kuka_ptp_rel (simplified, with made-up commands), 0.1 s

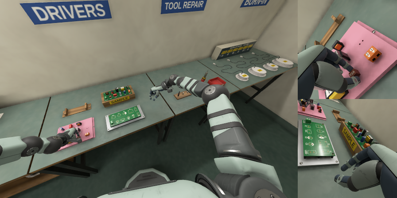R joints 97 22 39 51 -14 -58 -54, 599 -106 107, -32 30 -90, 48 87 12, 4, tips 13 27 104, 13 51 106, 6 37 62, -9 34 55. L joints 141 58 -9 122 9 32 -42, 420 394 27, 1 0 -100, -97 -25 -1, 5, tips 13 -26 104, 13 -52 105, 6 -37 62, -9 -34 55. Torso joints 721. Base. Camera 132 -10 652, 65 -10 -75, -14 -99 0

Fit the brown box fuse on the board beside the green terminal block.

L: GRIP(0.0)
L: SET_thumb({thumb_x 0.0, thumb_y -0.9, thumb_z 0.0})
L: SET_index({index_x 0.1, index_y 1.7, index_z 0.0})
